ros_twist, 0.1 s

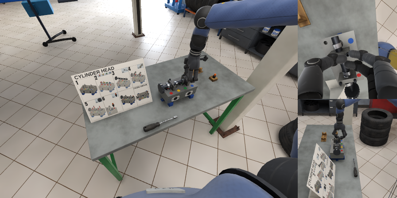R 723 -404 977, 0 0 -100, -100 9 0, 0, tips 0 -13 159, 15 12 161, -15 3 156. Base. Head -12 49. Camera 133 -24 1541, 64 -13 -76, -21 -98 0

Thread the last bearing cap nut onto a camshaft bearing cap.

twist: {linear: {x: 0.010, y: 0.002, z: 0.011}, angular: {x: 0.01, y: 0.05, z: -1.88}}
gripper: {position: 0.000}
thumb: {thumb_x: 0.000, thumb_y: 0.000, thumb_z: 0.000}
index: {index_x: 0.000, index_y: 0.000, index_z: 0.000}
middle: {middle_x: 0.000, middle_y: 0.000, middle_z: 0.000}
cmd_vel: {linear: {x: 0.000, y: 0.000}, angular: {z: 0.00}}
head: {pan: 0.00, tilt: 0.00}
